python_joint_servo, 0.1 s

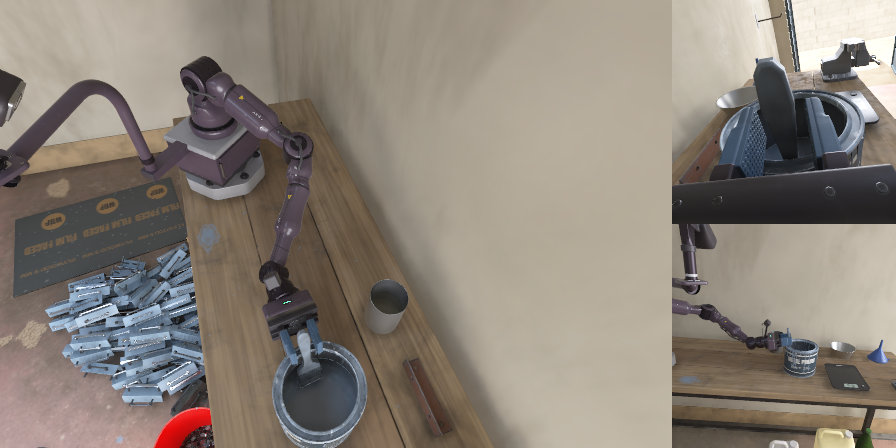R joints 3 104 -74 71 42 -46 -127, 514 -426 164, 76 -63 16, -64 -77 0, 38. Camera 619 -608 800, -22 57 -79, 90 43 6
arm.servo_j([0.051, 1.811, -1.299, 1.240, 0.739, -0.807, -2.221])
arm.gripper.move(0.038)

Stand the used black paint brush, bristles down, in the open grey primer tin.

arm.servo_j([0.050, 1.810, -1.299, 1.244, 0.733, -0.811, -2.215])
